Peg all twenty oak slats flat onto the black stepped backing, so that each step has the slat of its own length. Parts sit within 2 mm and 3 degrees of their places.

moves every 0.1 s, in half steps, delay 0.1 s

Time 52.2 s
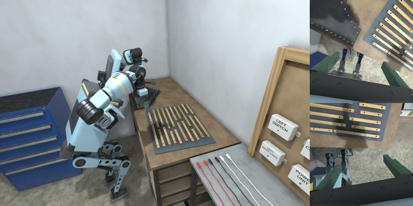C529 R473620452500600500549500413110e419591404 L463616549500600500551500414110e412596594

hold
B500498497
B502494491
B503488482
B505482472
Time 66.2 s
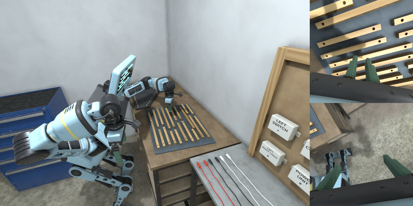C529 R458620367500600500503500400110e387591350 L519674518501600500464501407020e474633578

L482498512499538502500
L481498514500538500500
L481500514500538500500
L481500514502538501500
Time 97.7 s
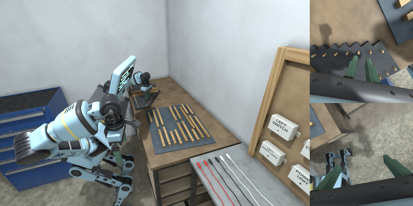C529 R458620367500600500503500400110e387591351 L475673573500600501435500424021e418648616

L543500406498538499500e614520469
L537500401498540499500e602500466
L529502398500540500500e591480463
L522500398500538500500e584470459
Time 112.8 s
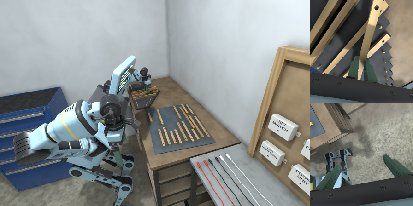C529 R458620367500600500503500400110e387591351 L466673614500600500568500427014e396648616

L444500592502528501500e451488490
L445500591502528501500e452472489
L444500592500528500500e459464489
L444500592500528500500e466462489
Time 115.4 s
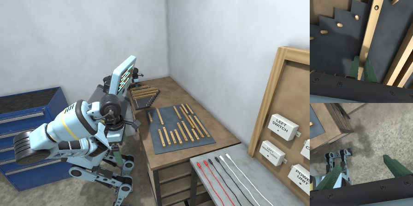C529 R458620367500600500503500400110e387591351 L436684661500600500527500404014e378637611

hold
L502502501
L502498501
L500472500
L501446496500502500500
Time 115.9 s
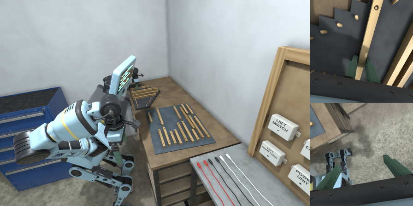C529 R458620367500600500503500400110e387591351 L436684661500600500527500404021e378637611

L508446478500508500500
L519464455500516500500
L530482428500526500500e487484494
L539494408500532500500e486486493
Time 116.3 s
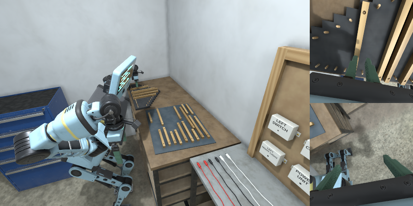C529 R458620367500600500503500400110e387591351 L438674656500600500521500402021e378636611

L543500399500534500500
L544502397499536502500
L544500397499536502500
L544500397498536499500
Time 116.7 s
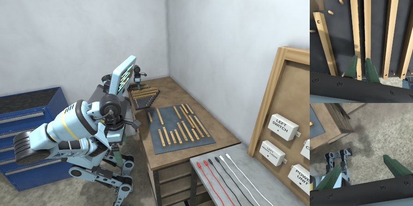C529 R458620367500600500503500400110e387591351 L448673636500600501495501400021e377634610

L544500394498536499500
L544500394498536499500e539518514
L544500397500538500500e551526518
L545500400500538500500
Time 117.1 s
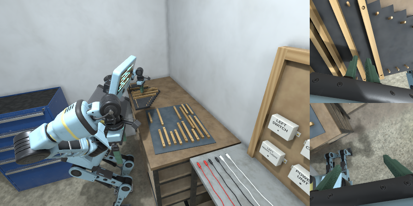C529 R458620367500600500503500400110e387591351 L457673613500600501469501405021e382636612

L544502397497536501500
L544502397497534501500
L543500399500536500500
L545500400500536500500
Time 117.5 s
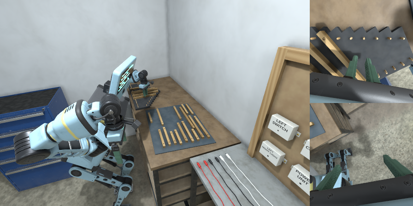C529 R458620367500600500503500400110e387591351 L467673591500600500444500417021e398641616

L546500398500536500500
L546500398500536500500e626532480
L544500397498536499500e618518470
L544500397498536499500e611502462
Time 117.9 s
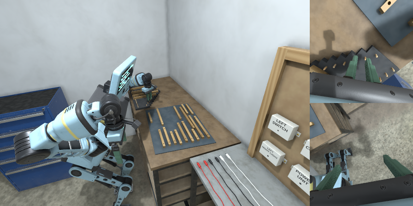C529 R458620367500600500503500400110e387591351 L477673569500600501424501435021e424650615

L542502397499536502500e603482457
L542500397500536500500e595466451
L542498397498536499500e586456445
L542502400498534499500e579456442
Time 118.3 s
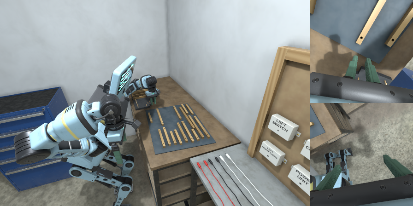C529 R458620367500600500503500400110e387591351 L487673546500600501409500458021e447647606

L536512413498530499500e561462450
L528524432498524499500e544478460
L518532459498514499500e527500475
L511536481500508500500e514510487
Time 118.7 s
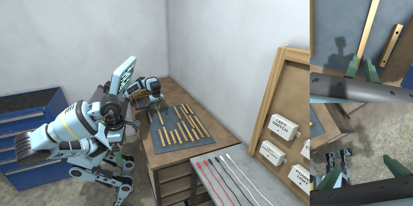C529 R458620367500600500503500400110e387592351 L495676528500600501402500480021e461639594

Re501498496 L503524492e504510498
L499510497
hold
L502496501498500499500
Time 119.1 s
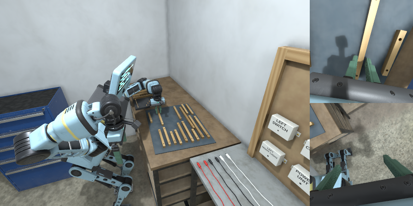C529 R458620367500600500503500400110e387591351 L496681525500600501401500483021e464641593

hold
L500502500
L501508498
L501516498499498502500
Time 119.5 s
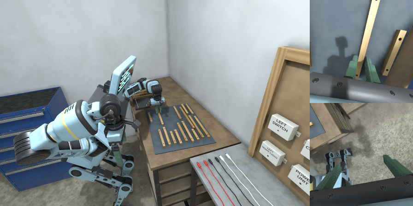C529 R458620367500600500503500400110e387591351 L496681525500600500401500483021e463641593

L501526498
L502532501
L500522500
hold
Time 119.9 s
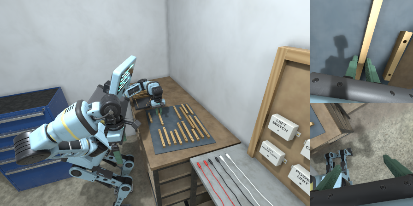C529 R458620367500600500503500400110e387591351 L496686525500600500402500482021e463644593

hold
L500500500498500499479
L500500500
hold
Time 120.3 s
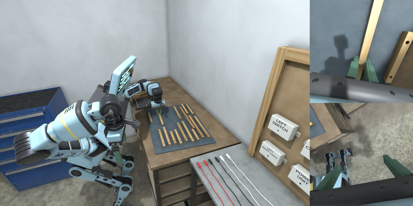C529 R458620367500600500503500400110e387591351 L496687525500600499402500482014e463644594

hold
L500496500
L500470500
L498444503
L491436520500494500500
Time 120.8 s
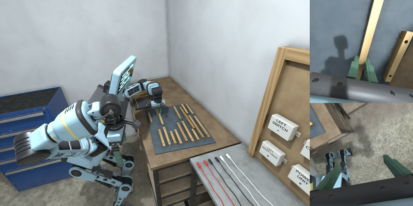C529 R458620367500600500503500400110e387591351 L496685525500600499402500482014e463643593

L480446542502484501500
L471468570500474500500e443486548
L463490589500468500500e419498561
L457498597500464500500e409510561
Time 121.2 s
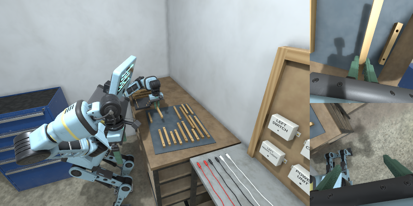C529 R458620367500600500503500400110e387591351 L492673533500600499404500472014e456639599

L459500598502464501500e405510553
L459500598502464501500
L459500598500464500500
L459500598500464500500
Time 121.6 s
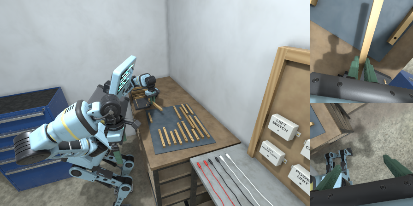C529 R458620367500600500503500400110e387591351 L483673555501600500415500447014e435641611

L459500598500464500500
L457500597502464501500
L456500596502466501500
L457498594500466500500
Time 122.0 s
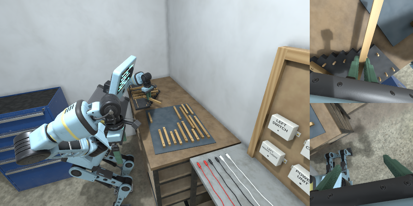C529 R458620367500600500503500400110e387591351 L474673576501600499433500426014e413645616

L456500596500464500500
L456500596500464500500e427516496
L459500595500464500500e435514492
L459500595502464501500e437496488
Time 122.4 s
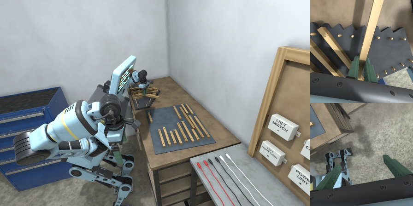C529 R458620367500600500503500400110e387591351 L464673597501600499454500411014e395648616

L457500597502464501500e441476486
L457500597500464500500e441464484
L457500597500464500500e451458483
L459500598502464501500e461450483
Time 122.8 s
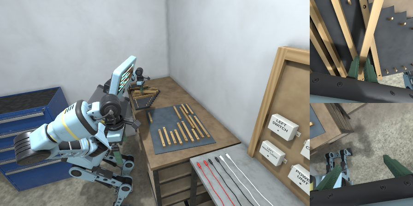C529 R458620367500600500503500400110e387591351 L454674618500600499480499402014e382644613

L460500596502464501500e473446483
L460498596501464498500e480460486
L461500595501466498500e495476494
L466506581501470498500e503492499
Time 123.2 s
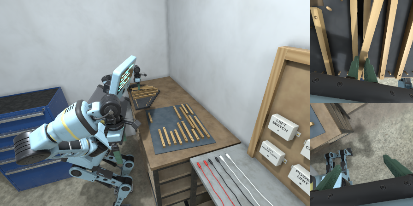C529 R458620367500600500503500400110e387591351 L445673639500600499507499400014e375634610

L473512564502476501500e502504501
L483516539502486501500e503504502
L492518522500494500500
L497512508500498500500
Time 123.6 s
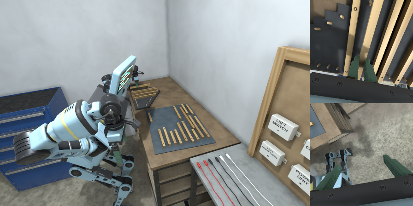C529 R458620367500600500503500400110e387591351 L438675653500600500525500403014e376633610

hold
hold
L501508498
L503518499
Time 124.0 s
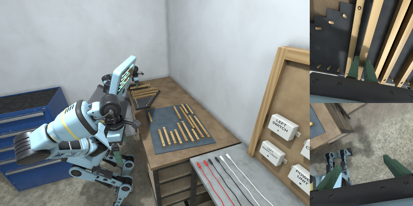C529 R458620367500600500503500400110e387591351 L438677654500600500526500403014e376633610

L503520499
L501518498
L498522499
L500530500
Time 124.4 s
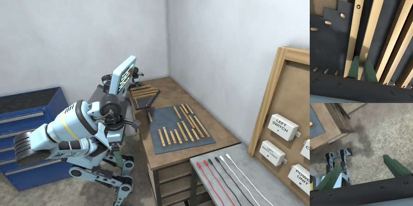C529 R458620367500600500503500400110e387591351 L438680654501600500526500403014e375634610

L500524500
hold
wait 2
L500504500
L500492500
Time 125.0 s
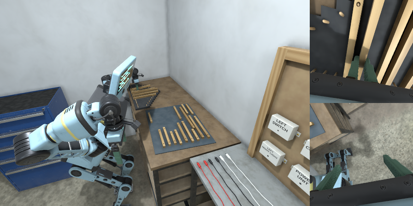C529 R458620367500600500503500400110e387591351 L438682654502600501526500403014e375634610

L500480500
L501474498
L501482498
hold
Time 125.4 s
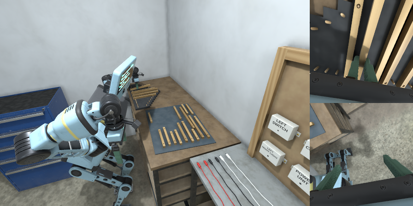C529 R458620367500600500503500400110e387591351 L438679654500600500526500403014e376633610

hold
hold
L499494502499498504500
L498488503499498509500
hold
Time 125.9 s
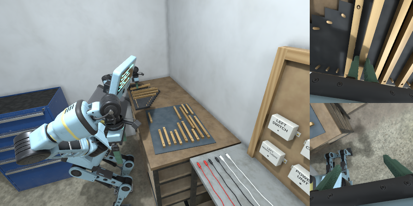C529 R458620367500600500503500400110e387591351 L438677654498600500527500404014e378633610

L502498501
L500498500499500502500
hold
L500500500500500500500
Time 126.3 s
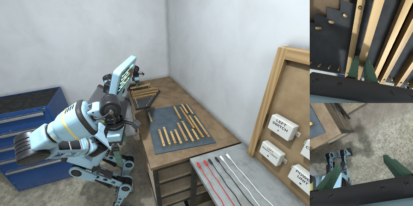C529 R458620367500600500503500400110e387591351 L438677654496600499527500404014e378633611

L500502500
L498510499
L499518497
L501518498
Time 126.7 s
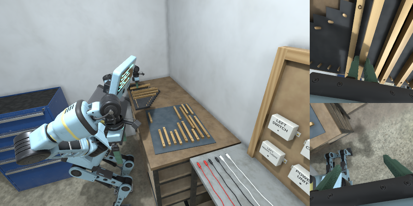C529 R458620367500600500503500400110e387591351 L438678654495600499527500404014e378633611

L500518500
L500524500
L500528500
L500518500
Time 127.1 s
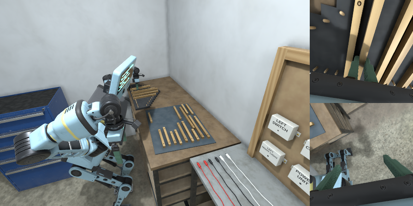C529 R458620367500600500503500400110e387591351 L438682654495600499527500404014e378633611

hold
hold
hold
L500506500500500500510
L500506500500500500507
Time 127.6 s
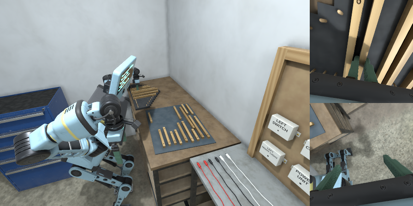C529 R458620367500600500503500400110e387591351 L438684654495600499527500404014e378633611

hold
hold
L500490500
L500460500e502504501
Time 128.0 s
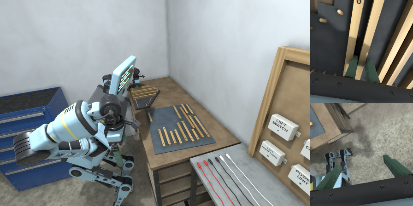C529 R458620367500600500503500400110e387591351 L438684654496600499527500404021e377633610

L505444489500498500500
L514452469500492500500
L527472443500488500500e499476494
L540490421500482500500e497476493
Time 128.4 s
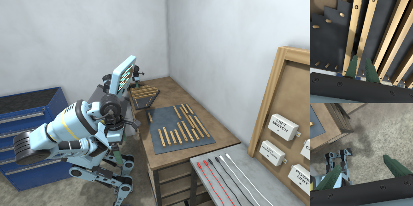C529 R458620367500600500503500400110e387591351 L440675651496600499529500404021e378633611

L546498405500480500500
L548500402500480500500
L549500400500478500500
L549500400500478500500
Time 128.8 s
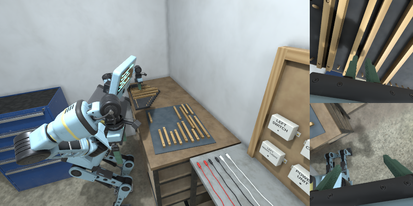C529 R458620367500600500503500400110e387591351 L449673632496600499542501409021e379630610

L548500399500478500500
L548500402498478499500e549522517
L548502402498478499500e560532519
L551500402500478500500
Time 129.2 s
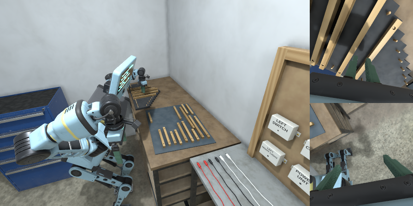C529 R458620367500600500503500400110e387591351 L460673611496600499556502417021e386632613

L548500402500480500500
L548500402500480500500
L546500408498478499500
L543502413498480499500
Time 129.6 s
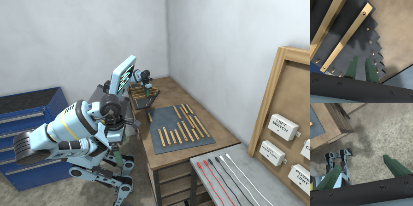C529 R458620367500600500503500400110e387591351 L471673589496600499568502427021e405642617

L542500415500482500500e605544485
L545500410500480500500e600518479
L549498405501478498500e600506472
L548500402501478498500e601500463
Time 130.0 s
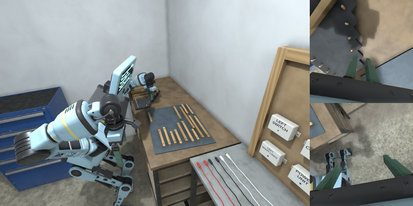C529 R458620367500600500503500400110e387591351 L480673570497600498579502438021e428652614

L548500402500478500500e594488458
L548500402498478499500e585470454
L549500400498480499500e577456451
L549500400500480500500e574450446
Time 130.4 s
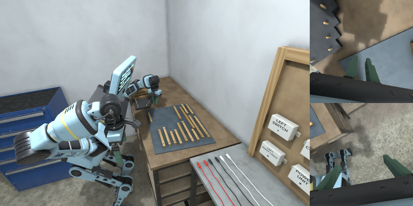C529 R458620367500600500503500400110e387591351 L491673549497600499588502452021e449649605

L548500402500478500500e567444442
Re499500497 L548500402499478497500e565454433
L548500402499478497500e567470425
L548502402498480499500
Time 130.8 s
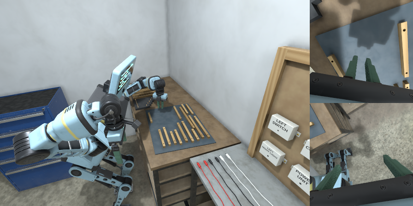C529 R458620367500600500503500400110e387591350 L502673527498600499594502467021e464638591

L548500402498480499500
L549500400499478497500
L549500400499478497500
L549500400498480499500
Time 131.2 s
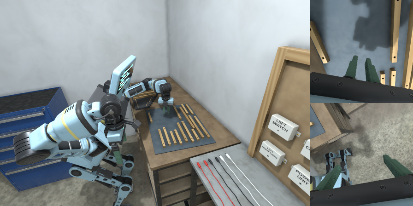C529 R458620367500600500503500400110e387591350 L514673503499600500599501484021e481635567

L550500403500480500500e533488399
L550502403501478498500e527488394
L548500402499478497500e517488390
L549502400499480497500
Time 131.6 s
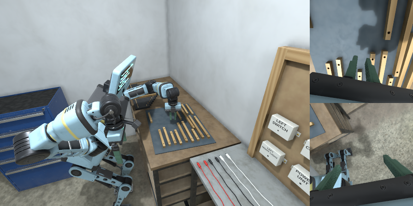C529 R458620367500600500503500400110e387591350 L524673485499600500600501498021e486633550

L549502405499480497500
L541512419499482497500
L532526437498486499500
L521536463498492499500
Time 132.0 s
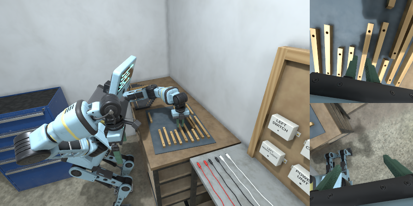C529 R458620367500600500503500400110e387591351 L533674465500600501599500513021e487632525

L511538484
L506524495
hold
L500500500500500500500
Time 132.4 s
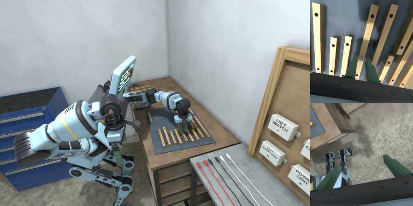C529 R458620367500600500503500400110e387591351 L536681460500600500599500517021e487636518

hold
hold
L499506504
L499512504
L501518503
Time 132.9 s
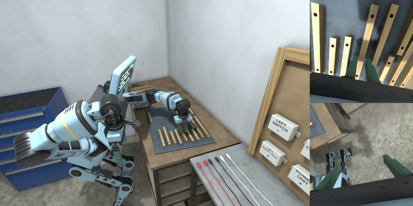C529 R458620367500600500503500400110e387591351 L536682460500600500599500517021e487636518

L500520500
L500522500
L500522500
hold
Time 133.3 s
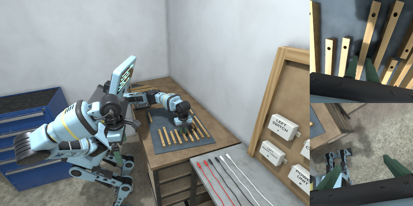C529 R458620367500600500503500400110e387591351 L536686460500600500599500517021e487639519

hold
L500500500
hold
L502500501500500500479
hold
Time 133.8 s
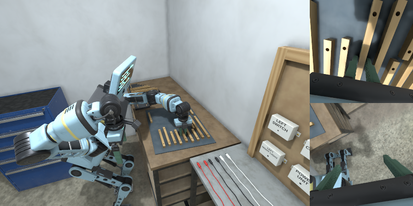C529 R458620367500600500503500400110e387591351 L536687460500600500599500517018e487640519

L500500500
hold
L500494500
L500468500
L497442505e496462499
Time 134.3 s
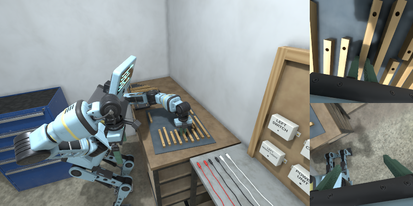C529 R458620367500600500503500400110e387591351 L536687460500600500599500517014e487639519

L485436521500506500500
L473444542500514500500
L461468568502522501500
L451490585502528501500
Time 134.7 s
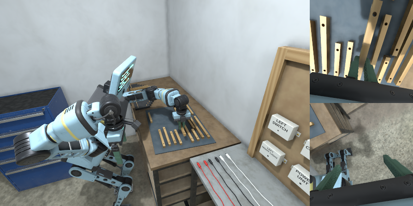C529 R458620367500600500503500400110e387591351 L532674466501600500599499510014e487632531

L445500593501530503500e495506620
L444500592499530502500e486504615
L442502591501530503500e479506607
L444502592501528503500e474508601
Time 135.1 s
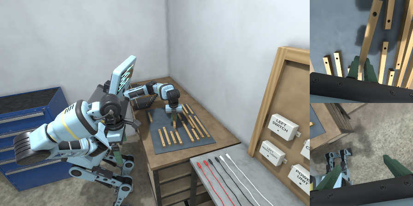C529 R458620367500600500503500400110e387591350 L522673483501600500600499491014e486632550

L445502591501528503500
L444502592502530501500
L444502592502530501500
L444500592502530501500
